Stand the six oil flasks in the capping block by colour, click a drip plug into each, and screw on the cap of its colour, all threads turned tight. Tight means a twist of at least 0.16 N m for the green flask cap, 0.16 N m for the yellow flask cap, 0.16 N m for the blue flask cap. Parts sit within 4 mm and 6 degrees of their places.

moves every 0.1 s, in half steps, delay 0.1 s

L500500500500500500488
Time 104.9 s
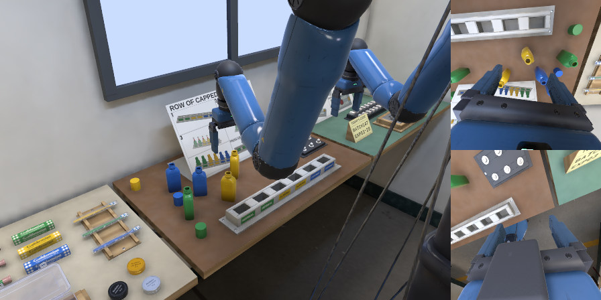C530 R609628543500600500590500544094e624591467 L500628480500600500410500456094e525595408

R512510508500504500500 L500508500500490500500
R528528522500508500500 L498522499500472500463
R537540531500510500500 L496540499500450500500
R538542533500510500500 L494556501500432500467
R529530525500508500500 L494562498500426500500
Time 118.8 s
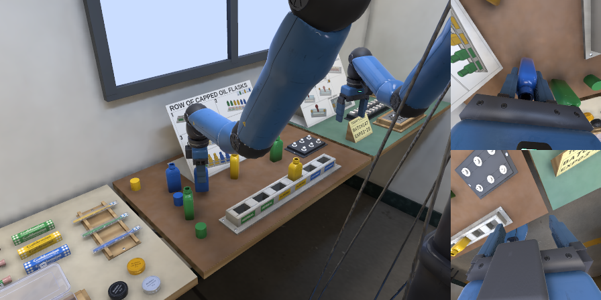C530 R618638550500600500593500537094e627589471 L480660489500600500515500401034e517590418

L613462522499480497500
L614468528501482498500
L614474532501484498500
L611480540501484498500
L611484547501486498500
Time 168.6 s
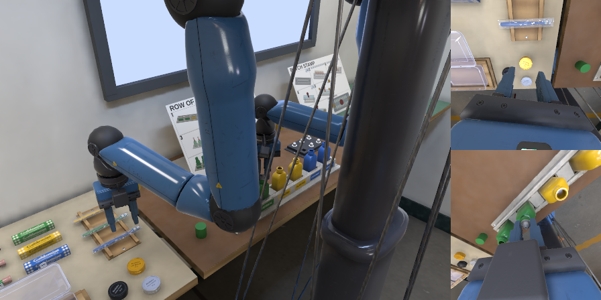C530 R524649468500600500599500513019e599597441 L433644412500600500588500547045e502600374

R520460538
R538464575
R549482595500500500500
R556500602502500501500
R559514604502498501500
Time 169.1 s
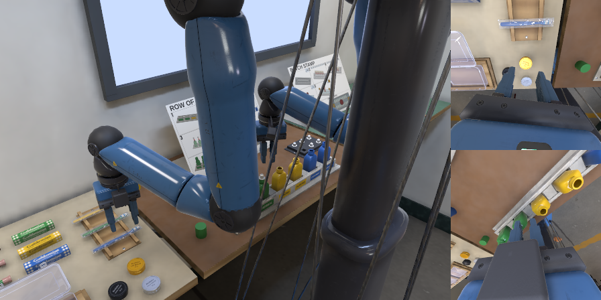C530 R533641485499600500599501513019e591597433 L433644412500600500588500547045e502600374

R560520603
R563524602
R564528600
R565532599502500497500
R568534595
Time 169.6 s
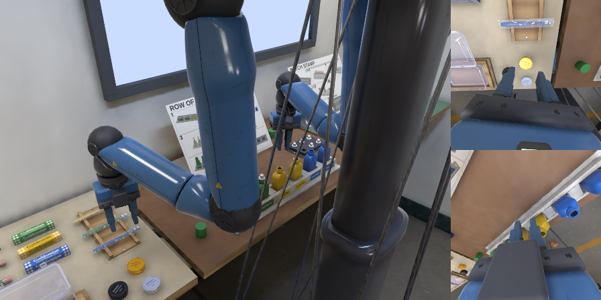C530 R548646510498600500599502514019e578600437 L433644412500600500588500547045e502600374

R568534595
R568534595
R567534593
R567536593
R567536593
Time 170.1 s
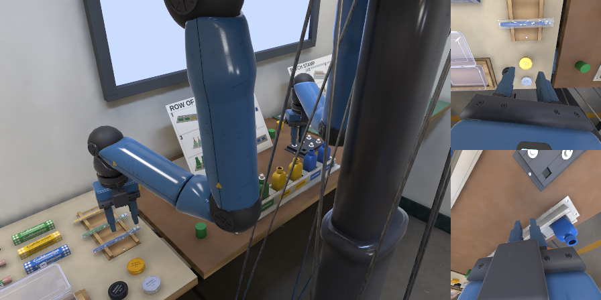C530 R566655536499600500599501514019e573601456 L433644412500600500588500547045e502600374

R567536593
R563534588
R556528577501502498500
R542520556
R525512534501500498500
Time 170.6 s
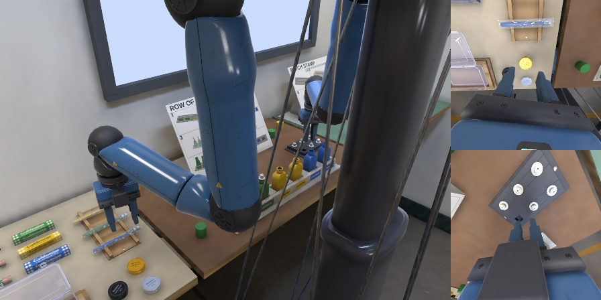C530 R585665561500600500599501513019e577595483 L433644412500600500588500547045e502600374

R511504515
R503500502501500498500
hold
hold
hold
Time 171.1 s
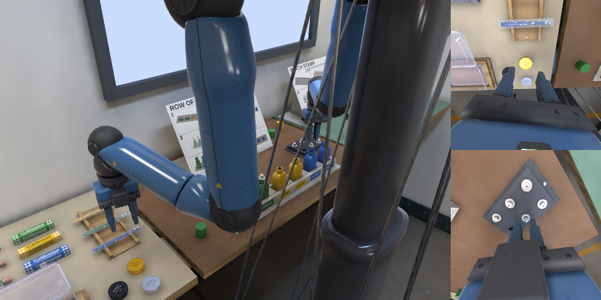C530 R587666564500600500599500513019e577594486 L433645412500600500588500547045e502600374

hold
hold
R500508500
R500516500
R499524502
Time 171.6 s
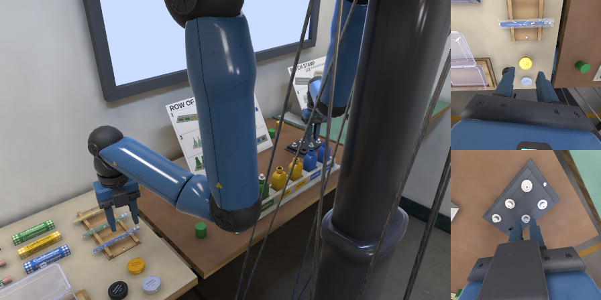C530 R587668564500600500599500513019e577594486 L433644412500600500588500547045e502600374

R501528503
R500524500
R500516500
hold
hold
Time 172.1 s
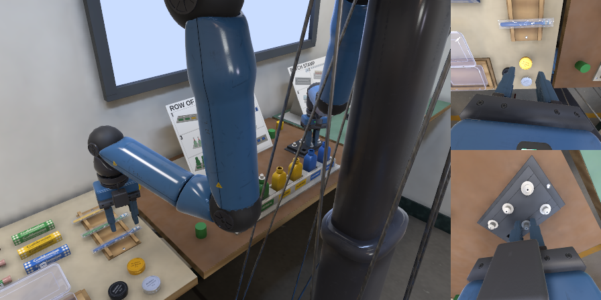C530 R587674564500600500599500513019e578593488 L433644412500600500588500547045e502600374

R501498498500500500481
hold
R500500500
hold
hold
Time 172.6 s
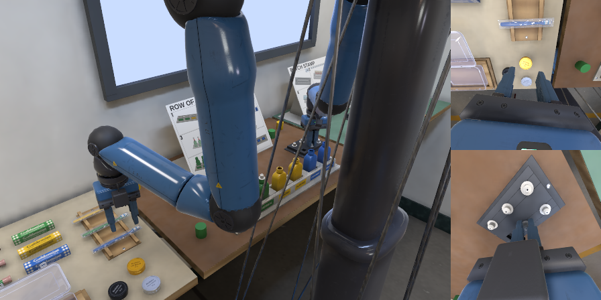C530 R587674564500600500599500513011e578593488 L433644412500600500588500547045e502600374

hold
R500484500
R496466495
R479448471
R459434440501500503500
R443436414
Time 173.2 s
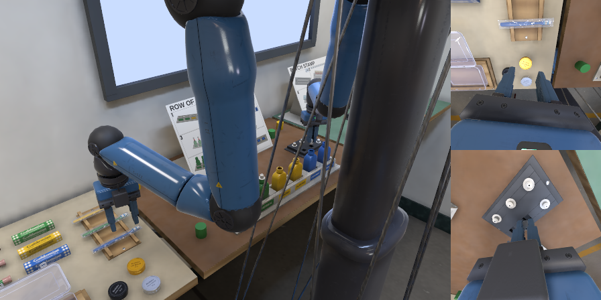C530 R585667562500600500599500513011e577595483 L433644412500600500588500547045e502600374

R435446401
R430454398
R430456398499500502500
R431460396
R432462395
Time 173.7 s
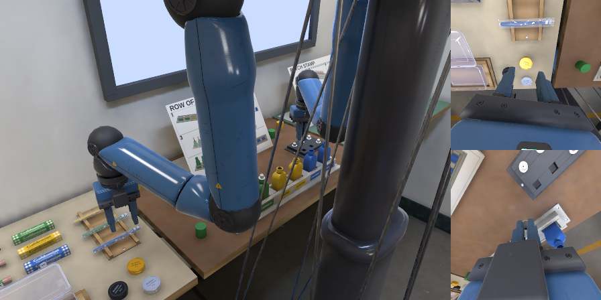C530 R566650533499600502599500513011e573601451 L433645412500600500588500547045e502600374

R433464393
R435466390
R439474385
R443482383
R452492389497500501500
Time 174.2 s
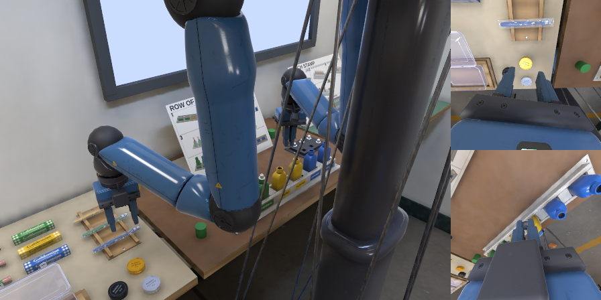C530 R550642506500600502599500513011e580599433 L433645412500600500588500547045e502600374

R463500399
R473504426497500501500
R485504455
R492504480
R497502493
